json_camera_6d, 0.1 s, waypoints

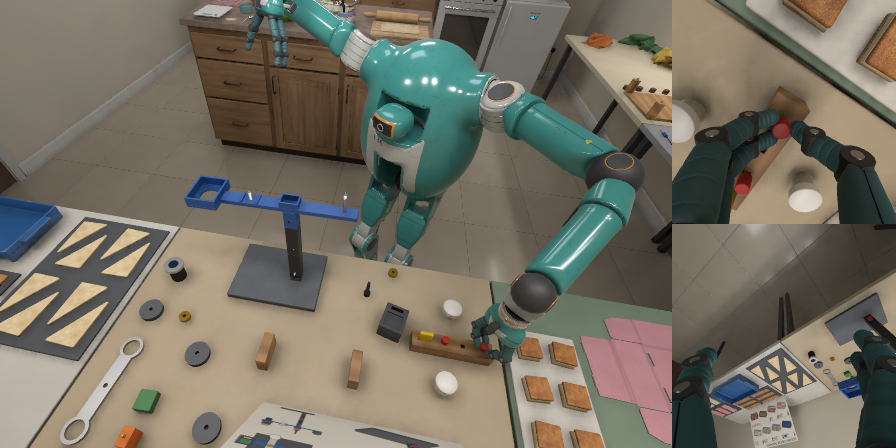R -195 -466 909, -23 79 57, 70 54 -47, 126, tips 0 -75 146, 12 74 147, -12 74 147. L 348 285 775, -3 68 73, 32 70 -64, 9, tips 0 14 145, 12 -13 146, -12 -13 147. Base. Camera 805, 4 -68 -73
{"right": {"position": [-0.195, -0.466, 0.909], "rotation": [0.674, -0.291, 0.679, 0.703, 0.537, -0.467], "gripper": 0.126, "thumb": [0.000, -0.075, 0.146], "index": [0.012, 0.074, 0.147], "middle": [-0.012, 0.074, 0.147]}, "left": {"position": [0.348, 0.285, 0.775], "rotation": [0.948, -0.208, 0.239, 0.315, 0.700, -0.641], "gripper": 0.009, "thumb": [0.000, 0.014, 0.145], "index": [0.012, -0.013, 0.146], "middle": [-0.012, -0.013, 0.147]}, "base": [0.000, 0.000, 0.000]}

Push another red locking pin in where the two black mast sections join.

{"right": {"position": [-0.195, -0.466, 0.909], "rotation": [0.674, -0.291, 0.679, 0.702, 0.538, -0.467], "gripper": 0.126, "thumb": [0.000, -0.075, 0.146], "index": [0.012, 0.074, 0.147], "middle": [-0.012, 0.074, 0.147]}, "left": {"position": [0.348, 0.283, 0.773], "rotation": [0.949, -0.208, 0.238, 0.314, 0.696, -0.646], "gripper": 0.000, "thumb": [0.000, 0.003, 0.141], "index": [0.012, -0.005, 0.143], "middle": [-0.012, -0.005, 0.144]}, "base": [0.000, 0.000, 0.000]}
